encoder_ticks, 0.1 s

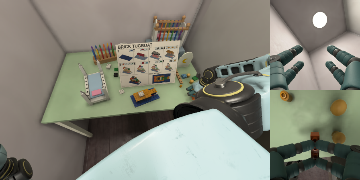R joints 45 112 -101 104 97 -35 113, 174 -569 43, 0 0 -100, -59 -81 0, 0, tips 19 -8 109, 19 8 109, -19 8 109, -19 -7 109. L joints -28 5 7 137 -9 64 98, 293 214 490, 14 -27 95, -2 -96 -27, 46, tips 19 31 131, 19 -32 131, -19 -31 131, -19 31 131. Torso joints 730. Base. Head -34 57. Camera 108 -40 658, 44 -31 -84, -57 -82 0
2561,3327,894,3234,3152,1652,3329,0,19,-8,109,19,8,109,-19,8,109,-19,-7,109,1729,2106,2130,3606,1940,2776,3168,46,19,31,131,19,-32,131,-19,-31,131,-19,31,131,730,0,0,2048,1656,2700

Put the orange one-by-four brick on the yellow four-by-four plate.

2561,3336,902,3242,3151,1643,3331,0,19,1,102,19,-5,98,-19,-4,98,-19,5,99,1729,2106,2130,3606,1941,2776,3168,46,19,32,130,19,-32,131,-19,-32,131,-19,31,132,731,0,0,2048,1656,2700
